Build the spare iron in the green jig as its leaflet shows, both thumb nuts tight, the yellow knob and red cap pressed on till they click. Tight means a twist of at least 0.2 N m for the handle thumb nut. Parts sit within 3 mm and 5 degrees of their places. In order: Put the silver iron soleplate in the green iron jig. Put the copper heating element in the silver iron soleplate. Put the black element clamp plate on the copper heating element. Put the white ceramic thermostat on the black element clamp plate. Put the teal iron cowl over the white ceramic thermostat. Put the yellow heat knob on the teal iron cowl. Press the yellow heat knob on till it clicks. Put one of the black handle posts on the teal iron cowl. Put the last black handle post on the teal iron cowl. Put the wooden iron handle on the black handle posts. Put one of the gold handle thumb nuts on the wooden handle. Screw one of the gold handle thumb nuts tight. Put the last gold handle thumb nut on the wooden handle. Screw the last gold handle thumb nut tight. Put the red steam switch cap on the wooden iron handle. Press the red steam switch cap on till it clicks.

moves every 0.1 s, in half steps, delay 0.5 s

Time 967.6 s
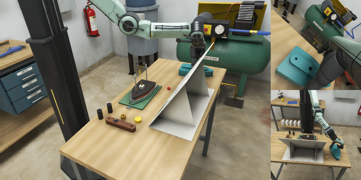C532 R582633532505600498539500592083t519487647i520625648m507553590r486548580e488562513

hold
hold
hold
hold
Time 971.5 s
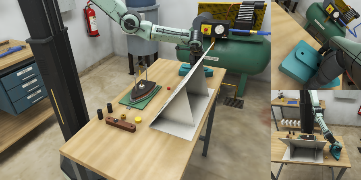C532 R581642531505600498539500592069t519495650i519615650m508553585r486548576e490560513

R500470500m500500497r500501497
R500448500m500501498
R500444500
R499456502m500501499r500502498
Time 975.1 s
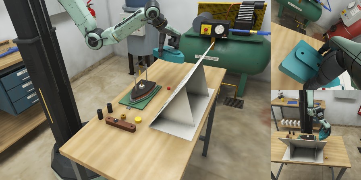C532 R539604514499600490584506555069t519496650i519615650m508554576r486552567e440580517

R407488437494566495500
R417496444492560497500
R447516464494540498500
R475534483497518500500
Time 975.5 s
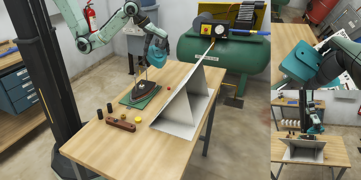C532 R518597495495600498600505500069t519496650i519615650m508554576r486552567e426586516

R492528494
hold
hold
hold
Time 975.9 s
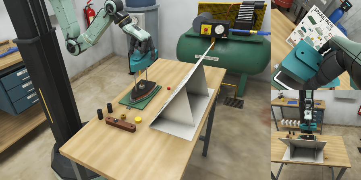C532 R500595482499600496589500455069t520496650i519615650m508554576r486552567e410589521

R503514500497500500500
R506532499496498502500
R503544500
R501548498
R500538500
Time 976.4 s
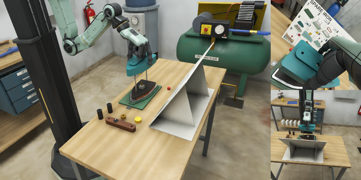C532 R498600481498600496587500451069t521496650i519615650m508554576r486552567e405590523

R499526502
R500518500t500543500
R500516500
R500510500
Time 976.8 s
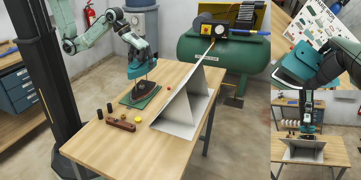C532 R499606481497600494588500452069t521496650i519615650m508554576r486552567e402590524

hold
hold
R498522499
R498548499
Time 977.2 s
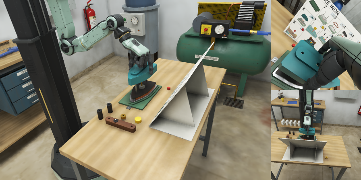C532 R499613481497600494588500452069t521496650i519615650m508554576r486552567e399590526

R497568500
R499588502502500501500
R499600502
R501572498
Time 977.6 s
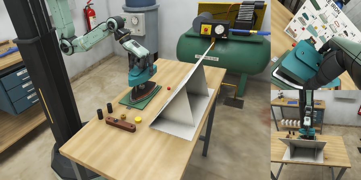C532 R499615481497600494588500452069t520496650i519615650m508554576r486552567e399590526

R497536500
R496524502
R499514502
R500510500t500533502i502466501
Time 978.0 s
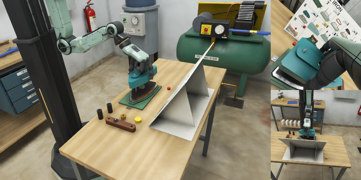C532 R498624481498600494588499452070t520496649i519615650m508554576r486552567e396590527

Rt500511502i501489502
R499498502500500500500t501500500i500501500
Rt500500501
hold
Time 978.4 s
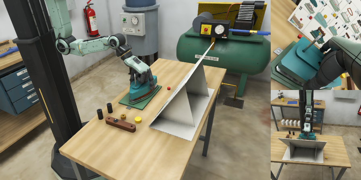C532 R499636480498600494588499452070t520495649i519615650m508554576r486552567e393590528

Rt500500501i500500501
Rt500499500i500502501
Rt500496499i500507499m500499504r500498504
Rt500496499i501507498m500499507r500498506
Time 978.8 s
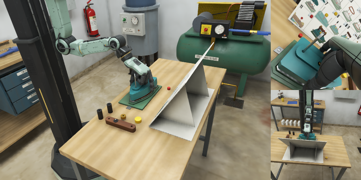C532 R499638480497600494588499452072t520494649i519616650m508554576r486552567e393590529

Rt500496499i501507498m500500507r500499506
Rt500498499i500503499m500500507r500499507
Ri500499500m500500506r500499506
Rt500501500m500499506r500498505
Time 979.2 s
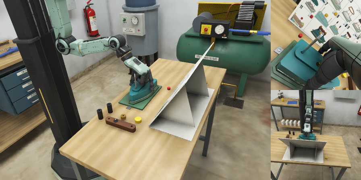C532 R499637480497600494588500452076t520491649i519618650m508554576r486552567e393590529

Rr500499503
hold
Ri500504499
Ri500505498
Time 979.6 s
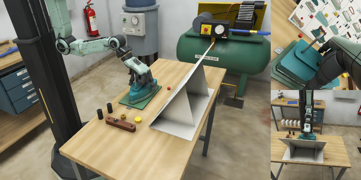C532 R499637480497600494588500452085t519486647i520626648m508553584r486550574e393590529

hold
R500496500i500503499
R500476500
R500450500
R500424500i500501500
R501406498t500504502i500498501
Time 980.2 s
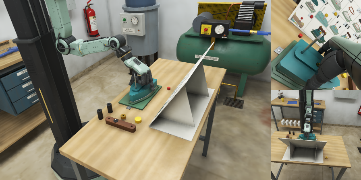C532 R499637480497600494588500452082t519486647i520623649m508552589r486548579e393590529

R501400498t500507502i500494502
R499406494t500510501i500491501
R491438466501500498500t500511501i500490501
R481476435502498494500t500508500i499490500
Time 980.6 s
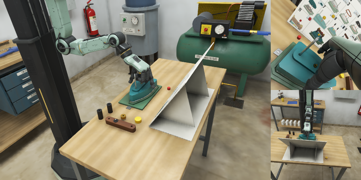C532 R499632480498600494588499452083t519487647i520625648m508552590r486548579e394590528

R475512418503500492500t500507500i499491500
R474534412505502494500i500490500
R475544411502506497500t500502498i500490500
R477546412499512502500t500505500i500490500
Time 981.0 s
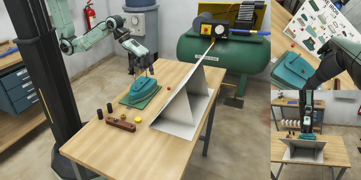C532 R499611480498600494588499452074t519493649i520619650m508552590r486548579e400590526

R481546413497520508500t500508500i500490500
R485546413498526513500t500510500i500489500
R485542411496526512500t500510500i500495500
R485538408496522509500t500511500i500495500
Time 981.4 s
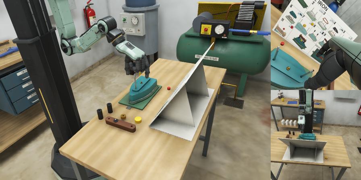C532 R494611464503600497588496452057t520503649i519606650m508552590r486548579e401590524

R483534407494518505500t500510500
R485532411493516502500t500507499i501488498m500500499r500500499
R497540432493512500500t500499500i500499500m499500500r500500501
R509548459494508498500t501500500
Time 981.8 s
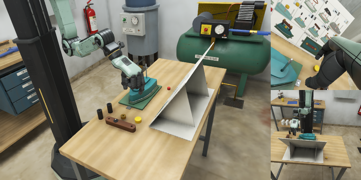C532 R489622444498600497580500441043t519511649i519593650m508552590r486548579e406589519

R512544487t500501500m500500501r500500501
R515532507
R511518508
hold
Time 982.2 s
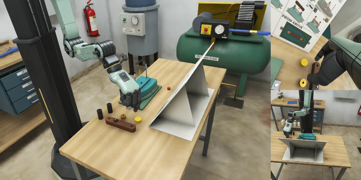C532 R485630424493600496571502430028t519523649i520587650m508552589r486548579e411588510

hold
hold
R513514512
R526528522
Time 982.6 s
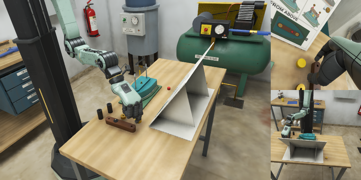C532 R487639419493600494568500427028t520523648i520588650m508552590r486548580e413587508

R526530525
R523524520
R512514511501500498500
hold
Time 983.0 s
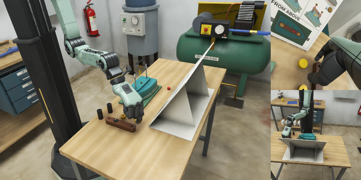C532 R488640419493600494568500427027t520523648i520588650m508552590r486548580e413587508

hold
hold
Rt500502500i500497499
R497500500t500505500i501494499
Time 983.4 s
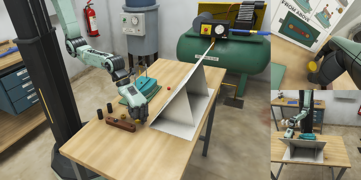C532 R493646424493600494568500427027t520524648i520588650m508552590r486548580e414587509

Ri500494500
Rt500504500
Rt500503500i500497500
Rt500503500i501495500
Rt500503500i501495500
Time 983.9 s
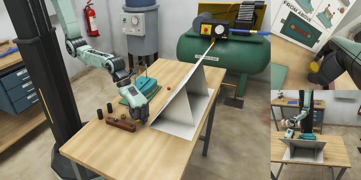C532 R493646424494600494568500427027t520524648i520588650m508552590r486548580e414587510

Rt500504500i501496500
Rt500499500i500499500
Rt500504499i500495499m500500499r500500499
Rt501508498i501491497m500500496r500500496
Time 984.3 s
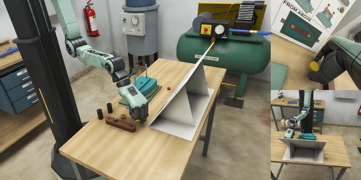C532 R493646424494600494568500427019t520529648i520582650m508552590r486548580e414587510

Rt501511498i502489497
Ri501490497m500500496r500500496
R500494503t500511498i501490498m500500496r500500497
R506470515505498494500m500500496r500500497
R516448532512494487500m500500496r500501497
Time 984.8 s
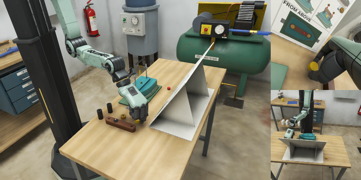C532 R493646424494600494568500427016t520530649i521579650m508552590r486548580e414587510

R531444559522490481500m500500496r500501497
R546450585530488480500
R558454599529490495500t502511497m500500496r500501497
R561458604519492512500
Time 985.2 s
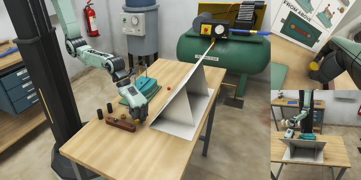C532 R493646425494600494568500427014t520532648i521577650m508552585r486548575e414587510

R538464612499488522500t502511498m500501497r500501497
R506468620484482521500
R473472621477476510500
R454476610476474499500r500501499
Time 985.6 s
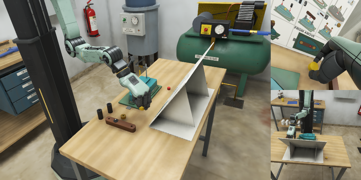C532 R498636435505600505572500431014t519532648i520578650m508553580r486549572e412588512

R455488582482478494500
R468500551489484494500
R486506525495492496500
R497504508
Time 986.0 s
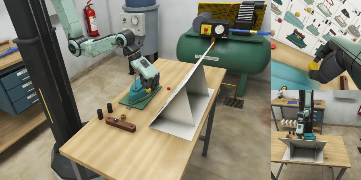C532 R507627462493599509578511439014t520532648i520578650m508553576r486551568e414588516

hold
hold
R500508500
R503518500501500498500
